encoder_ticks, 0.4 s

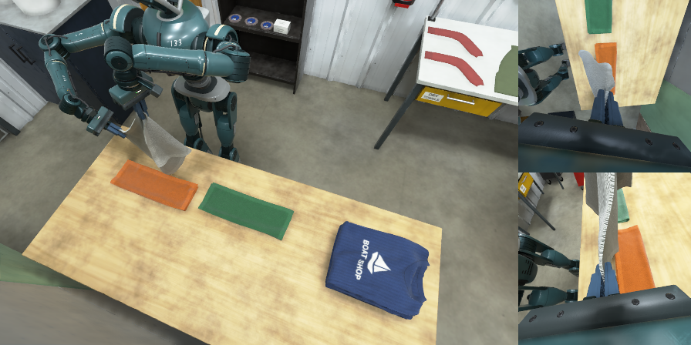R joints 86 55 -97 104 -53 52 -63, 437 -108 1064, -7 73 -68, 100 9 0, 3. L joints 124 33 -91 83 -63 102 128, 470 143 1327, 9 -12 -99, 96 -26 11, 3. Torso joints 494. Base. Camera 835 686 1936, -43 -19 -88, -35 93 -3
3032,2674,944,3231,1447,2642,1327,3,3455,2427,1017,2989,1328,3211,3510,3,494,0,0,2048

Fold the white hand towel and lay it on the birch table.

3167,2677,877,3245,1352,2735,1454,1,3412,2481,981,3071,1298,3176,3567,0,493,0,0,2048
